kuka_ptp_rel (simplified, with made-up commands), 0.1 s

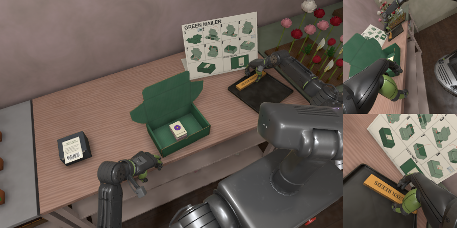R joints 55 55 -48 58 74 -53 -13, 601 -487 857, 0 -1 -100, 100 10 0, 49, tips 15 15 124, 24 79 125, 6 79 125, -10 40 66, -22 39 59. L joints 6 56 10 129 95 -89 -30, 324 248 960, 1 -7 -100, -34 94 -7, 50, tips 15 -14 124, 24 -79 125, 7 -79 125, -10 -41 66, -21 -39 59. Torso joints 407. Base. Camera -51 309 1806, 55 -24 -80, -47 -88 -6

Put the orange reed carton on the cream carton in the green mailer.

R: PTP_REL {A1 -0.18, A2 -0.12, A3 0.02, A4 -0.21, A5 0.03, A6 0.23, A7 -0.16}
L: GRIP(50.0)
